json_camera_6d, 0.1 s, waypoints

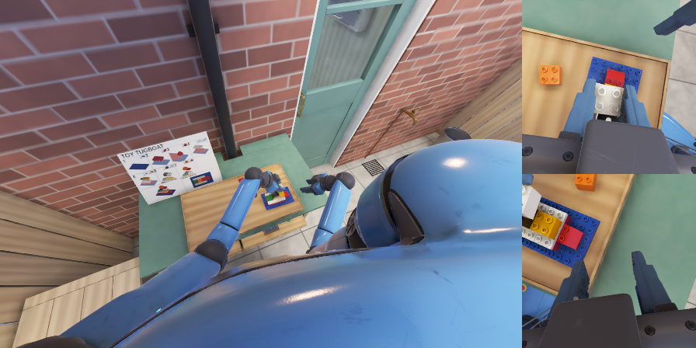R 229 61 882, -45 14 88, 62 -66 42, 50. L 95 61 868, 55 24 80, 40 77 -50, 30. Base. Camera 898, 0 -54 -84
{"right": {"position": [0.229, 0.061, 0.882], "rotation": [-0.641, -0.739, -0.206, 0.624, -0.658, 0.421], "gripper": 0.050}, "left": {"position": [0.095, 0.061, 0.868], "rotation": [0.735, -0.594, -0.328, 0.399, 0.769, -0.499], "gripper": 0.030}, "base": [0.000, 0.000, 0.000]}

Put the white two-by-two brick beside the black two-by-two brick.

{"right": {"position": [0.230, 0.061, 0.882], "rotation": [-0.636, -0.745, -0.202, 0.632, -0.653, 0.418], "gripper": 0.050}, "left": {"position": [0.109, 0.079, 0.885], "rotation": [0.759, -0.541, -0.361, 0.320, 0.794, -0.517], "gripper": 0.000}, "base": [0.000, 0.000, 0.000]}
